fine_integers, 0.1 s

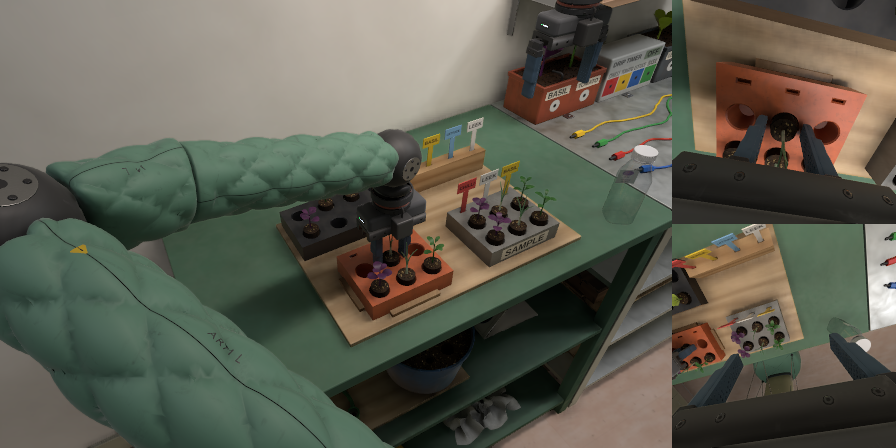R 700 -241 298, 0 0 -100, 0 -100 0, 110. L 654 103 63, -1 0 -100, 5 -100 0, 43. Camera 124 388 670, 71 -25 -66, -38 -92 -6
70039,-24135,29806,31411,-14,-40,11000,65441,10344,6348,-31382,-837,108,4263

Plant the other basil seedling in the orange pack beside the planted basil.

70017,-24104,29827,31402,-13,-23,11000,65487,10385,7705,-31395,-831,83,4263
